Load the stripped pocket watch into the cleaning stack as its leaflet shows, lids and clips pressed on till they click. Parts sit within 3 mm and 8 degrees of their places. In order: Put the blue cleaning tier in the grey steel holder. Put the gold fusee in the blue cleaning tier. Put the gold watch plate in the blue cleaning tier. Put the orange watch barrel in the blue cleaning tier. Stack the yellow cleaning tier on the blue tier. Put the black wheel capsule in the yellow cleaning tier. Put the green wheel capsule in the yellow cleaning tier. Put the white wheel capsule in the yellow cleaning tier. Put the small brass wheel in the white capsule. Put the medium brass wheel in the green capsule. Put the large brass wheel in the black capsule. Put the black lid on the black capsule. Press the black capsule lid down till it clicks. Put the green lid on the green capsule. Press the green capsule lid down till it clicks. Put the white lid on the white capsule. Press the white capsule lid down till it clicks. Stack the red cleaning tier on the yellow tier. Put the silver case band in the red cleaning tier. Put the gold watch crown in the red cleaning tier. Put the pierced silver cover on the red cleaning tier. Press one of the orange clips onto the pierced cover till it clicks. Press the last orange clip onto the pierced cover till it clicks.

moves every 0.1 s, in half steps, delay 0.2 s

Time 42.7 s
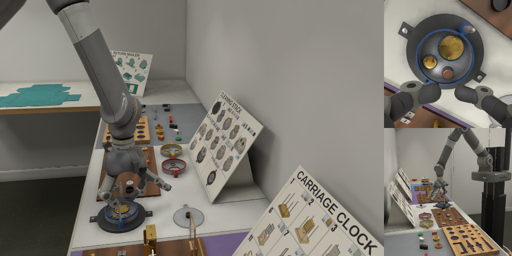C522 R457630436500600500576500564016t500479658i530621661m500519660r470620661e402477451

R500478500499546502500e481498526
R500488500499536502500i500501499e489504525
R500494500500522500500
R500496500
hold
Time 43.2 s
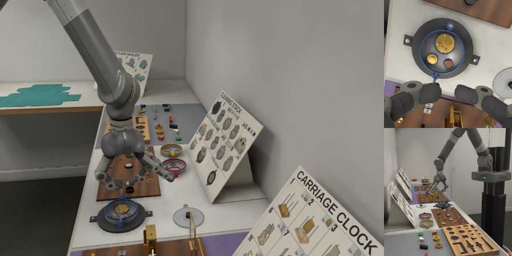C522 R457620436500600500593500537016t500479658i530625657m500519660r470624658e397474455

hold
hold
Rt500504502i500495505m500499502r500497503
Rt500520508i500475519m500499513r500481514
Rt500541510i500429533m500494523r500435531
Rt500557501i500404529m500493524r500406528
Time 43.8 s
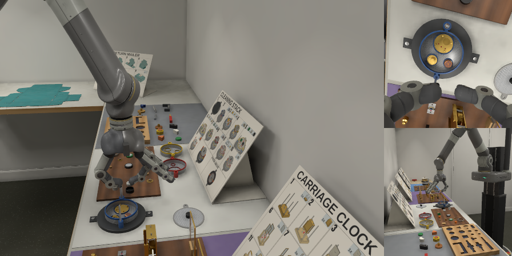C522 R457620436500600500594500535014t500481659i530623659m500519661r470621660e397474455

Rt500554491i500411515m500492515
Rm500491505r500456503
Rt500528483m500486500r500482499
Rt500514490i500490498m500488499r500498500
Rt500505494i500484488m500470489r500489492
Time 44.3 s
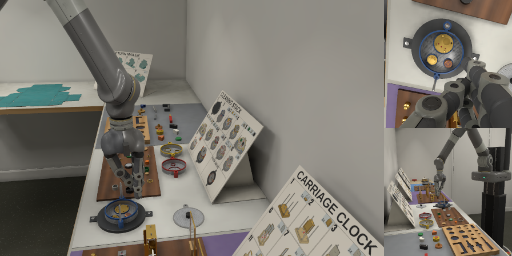C522 R457620436500600500594500535000t500524674i530518690m500539691r470521691e397474455

Rt500490498i500493471m500469470r500489471
Rt500478501i500503452m500477449r500493450
Rt500478502i500512458m500482448r500507450
Rt500479505i500512475m500482458r500510472
Rt500490502i500507492m500489476
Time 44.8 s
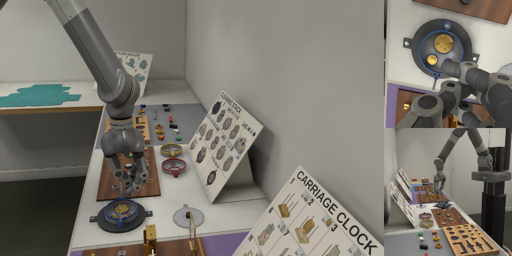C522 R457620436500600500594500535000t500521666i530503652m500536671r470503654e397474455

Rt500492501i500505496m500499493r500504496
Ri500503496m500499497
R500510500t500495503
R498528499t500498502m500498499
R500548500t500500501
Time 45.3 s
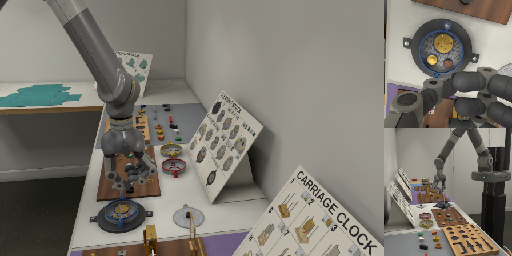C522 R457620436500600500594500535000t500499674i530514634m500517634r470514633e397475455

R501568498
R501572498500502500500m500499499
R498560499t500501501
R497540500
R500524500t500502501m500499500
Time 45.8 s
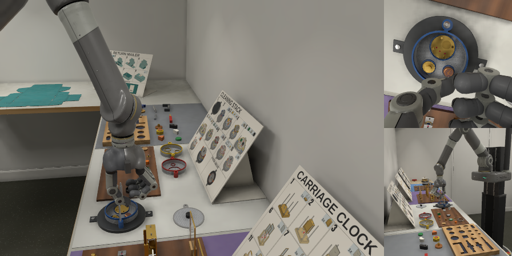C522 R457636436500600500594501534000t500498675i530514633m500516633r470514632e409484456

R500512500m500499500
R500504500t500501500
hold
hold
R500502500
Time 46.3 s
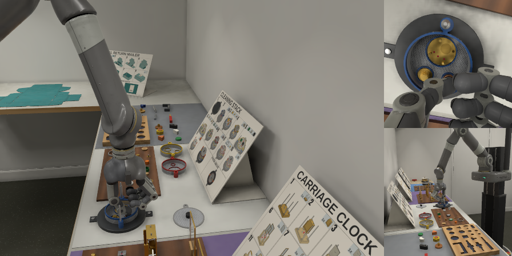C522 R457641436500600500594500534000t500500676i530514633m500515633r470514632e411486455

hold
R500502500
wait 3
R500504500t500499501
hold
Rt500498501
hold
hold
R502504501
R504504501
R504504501
R504504501t500498502
R504504501
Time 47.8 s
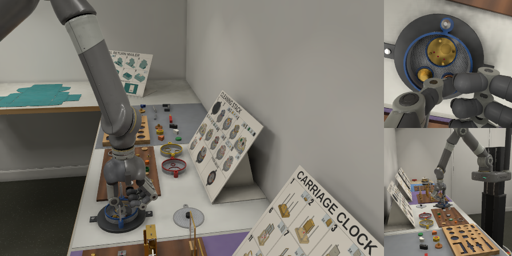C522 R457641436500600500594500534000t500500676i530514633m500515633r470514632e411486455

R504504501
R504502501
R503498500
R502490501e491496508
R500480500e485492508
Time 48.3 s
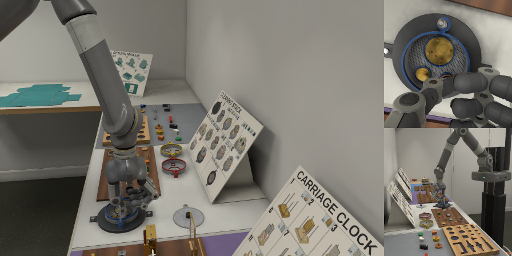C522 R458641436500600500594500535000t500499677i530514633m500515633r470514632e411486455

R500472500t500501499
R500472500
R500482500
Rt500501499
hold
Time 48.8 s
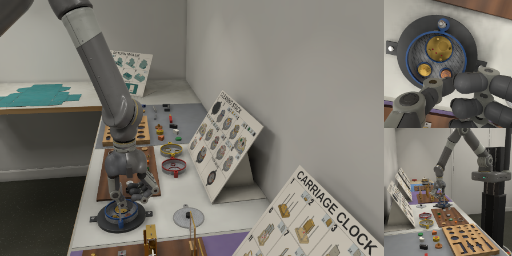C522 R458635436500600500594500535000t500499677i530514633m500514633r470514632e407483456

hold
R500486500
R500468500
R498452499
R498444499
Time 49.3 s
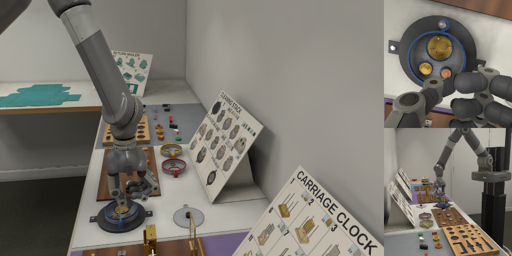C522 R458632437500600500594500535000t500500676i530514633m500514633r470514632e405481456

R500452500
R500468500
R500484500
hold
hold
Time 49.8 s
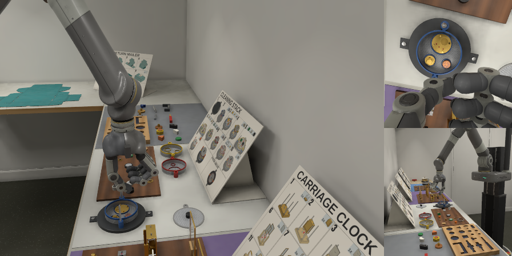C522 R458620436500600500594500534000t500500676i530514633m500514633r470514632e397475455

hold
Rt500495502i500502505m500501504r500502506
Rt500473508i500520529m500511525r500520529
Rt500444510i500563542m500540544r500560543
Rt500427503i500593526m500561541r500597523
Rt500435496i500588498m500564521r500582503
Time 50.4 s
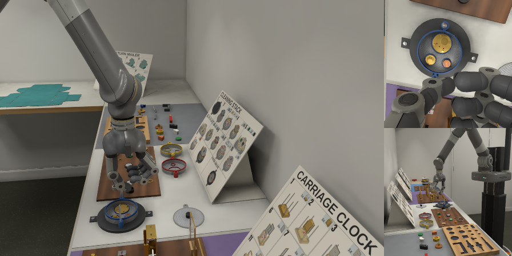C522 R458620436500600500594500535007t500489680i530523651m500519648r470523650e397475455

Rt500454491i500551485r500551486
Rt500471491i500520488m500519497r500520489
Ri500508494r500509494
Ri500506495r500508494
R504502514500492500500t500505499m500492500
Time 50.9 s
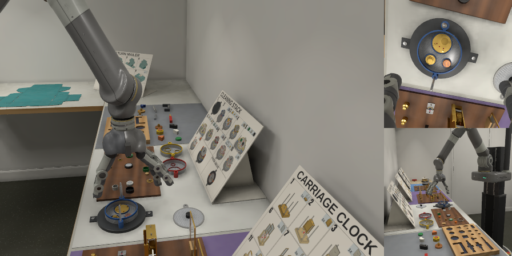C522 R458620436500600500594500535152t500412678i530619661m500589678r470619662e397475455

R509504536500480500500t500511499m500487500
R513508566500466500500m500488500
R519510595500448500500t500509499m500489500
R522512610500436500500t500507500m500489500e503522537
R524514617500434500500t500507500m500489500
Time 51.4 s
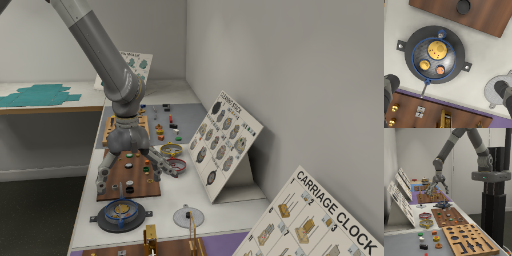C522 R460622447500600500585500553135t500419676i530624657m500577678r470625657e398477459

R524514617500434500500t500507500m500496500
R524514617500434500500t500507500m500497500
R524514617503434500500t500498500m500497500
R524514617503434500500t500499501i500496504m500491501r500497502
R524512614501434498500t500503500i500501500m500499500r500499500
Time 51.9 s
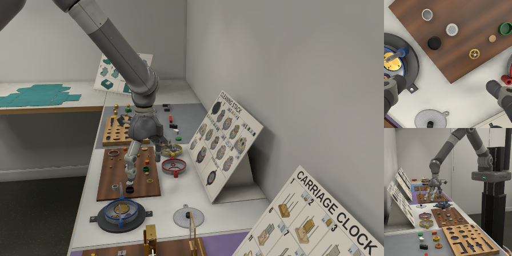C522 R467625480499600499536501593115t500429676i530625657m500567678r470625657e401486469

R522512616501434498500r500501499
R524514617503434500500t500503500i500501499m500501500r500502499e518554534
R524514617503434500500t500504500i500498502m500494500r500497503
R524514617501436498500t500500499i500501499m500499500r500499501
R524514617501434498500t500502499i500502498m500503499r500500499
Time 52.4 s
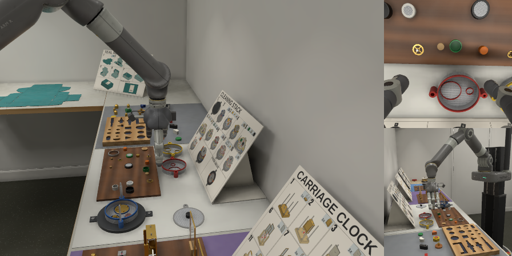C522 R473629512499600499472501596110t500430677i530623658m500564678r470625656e406500478

R522514610503438500500r500505496
R521514599503444500500
R519516586501452498500i500503497m500501500
R514522561501464498500r500501499
R509528539503476500500
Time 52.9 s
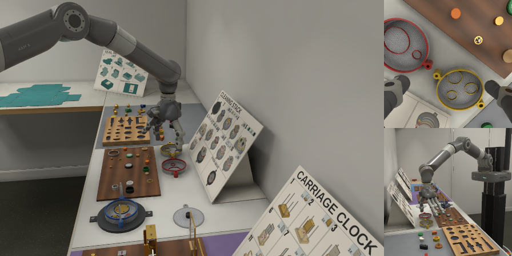C522 R480633542499600499423500564110t500432676i530622659m500565678r470624658e413524486

R504518517
R502504504501498498500
R500498500
hold
hold
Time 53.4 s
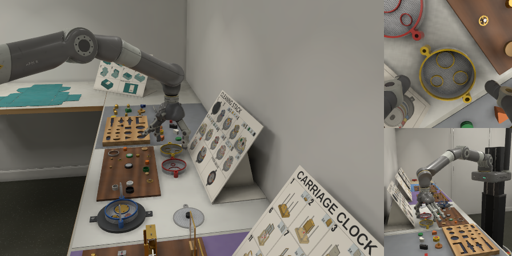C522 R481637549500600499414500551109t500433676i530622659m500565678r470625657e414532487

hold
R500518500
R500538500
R500542500
R500530500
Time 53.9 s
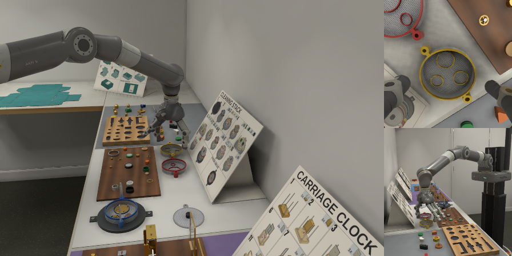C522 R481640549500600499414500551109t500433676i530622659m500565678r470625657e414535487

R500514500
hold
hold
R500500500
Rt500504500i500502498m500495500
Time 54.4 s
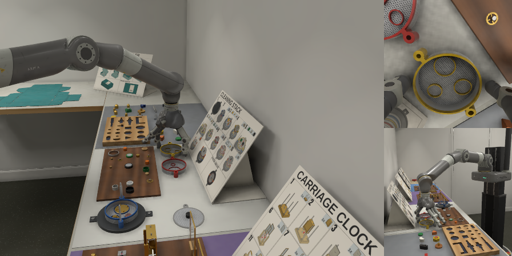C522 R481646549500600499414500551109t500433676i530622659m500565678r470625657e415538487

Rt500505500m500494500
hold
Rm500494500
Rt500502500m500494500
Rt500502500m500494500
Rt500503500m500494500
Rt500504500m500494500
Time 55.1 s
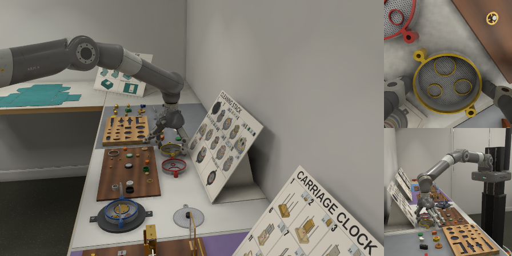C522 R481646549500600499414500551096t500437676i530621660m500557678r470625657e415538487

Rt500500501m500499500
Rt500503500i500502498m500495500r500498501
Rt500506500i500499501m500490500r500495504
Rt500509500i500495504m500487499r500493506
R501496498i500492506r500492506
R501480498t500510500i500491506m500486499r500492506
R498460496i500492506r500492506
R492440472i500492505r500492505
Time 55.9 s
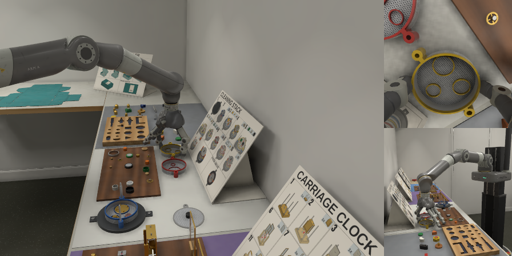C522 R481645549500600499414500551090t500439676i530615665m500553678r470616664e415537487

R484432445i500492505r500492505
R478448421i500496503r500492505e482386469
R474472407i500495503r500492505e483402465
R472486400i500497502r500492505
R470484393i500502499r500492504
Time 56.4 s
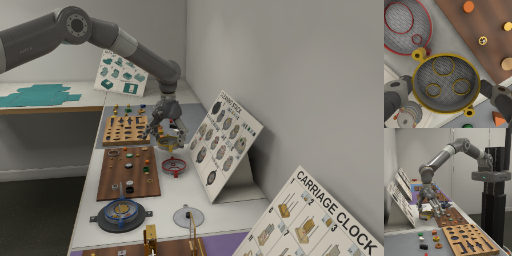C522 R477631536501600500414500551090t500439676i530606672m500553678r470605671e411510480

R469482388
R469484388
R470486390r500497501
R470484390
R469482388e484448447
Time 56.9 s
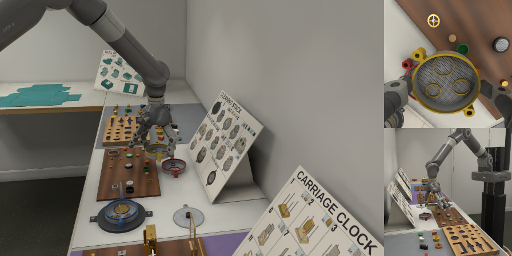C522 R469627506501600500414500551090t500439676i530605672m500553678r470596676e408489465

R469484388e481452448
R470484390e484458445
R471484389e482460443
R471484389e482464443
R468486389e481466442
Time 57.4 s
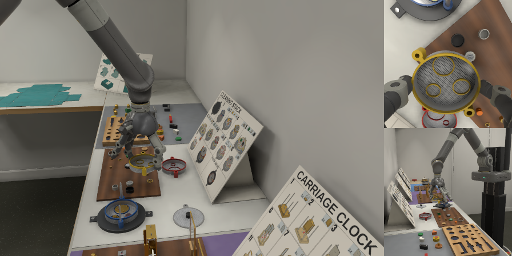C522 R460623475500600500414500551090t500439676i530606672m500553678r470594676e403476449

R470486390e481470445
R471488395e481474448
R478500418e493486462
R488516453e507500482
R496516481e511506496
